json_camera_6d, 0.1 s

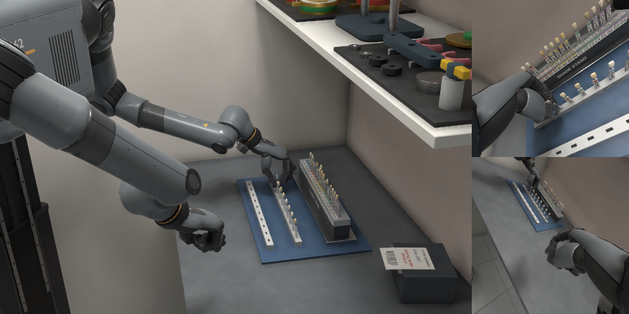R -70 194 1078, 4 90 44, 78 -30 54, 0, tips 36 77 95, 30 110 121, 6 41 65, -13 37 59. L 114 68 1552, 9 89 44, -98 16 -14, 8, tips 23 -40 123, 24 -54 123, 6 -76 125, -15 -76 121. Base. Camera 804, -4 -90 -44
{"right": {"position": [-0.070, 0.194, 1.078], "rotation": [-0.621, -0.319, 0.716, 0.782, -0.303, 0.544], "gripper": 0.000, "thumb": [0.036, 0.077, 0.095], "index": [0.030, 0.110, 0.121], "middle": [0.006, 0.041, 0.065], "ring": [-0.013, 0.037, 0.059]}, "left": {"position": [0.114, 0.068, 1.552], "rotation": [0.196, 0.422, -0.885, -0.977, 0.162, -0.139], "gripper": 0.008, "thumb": [0.023, -0.040, 0.123], "index": [0.024, -0.054, 0.123], "middle": [0.006, -0.076, 0.125], "ring": [-0.015, -0.076, 0.121]}, "base": [0.000, 0.000, 0.000]}

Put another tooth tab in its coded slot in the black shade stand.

{"right": {"position": [-0.070, 0.194, 1.078], "rotation": [-0.621, -0.319, 0.716, 0.782, -0.303, 0.544], "gripper": 0.000, "thumb": [0.036, 0.077, 0.095], "index": [0.029, 0.110, 0.121], "middle": [0.006, 0.040, 0.065], "ring": [-0.013, 0.037, 0.059]}, "left": {"position": [0.113, 0.039, 1.538], "rotation": [0.196, 0.422, -0.885, -0.977, 0.163, -0.138], "gripper": 0.000, "thumb": [0.025, -0.056, 0.116], "index": [0.023, -0.041, 0.117], "middle": [0.006, -0.075, 0.125], "ring": [-0.016, -0.076, 0.121]}, "base": [0.000, 0.000, 0.000]}
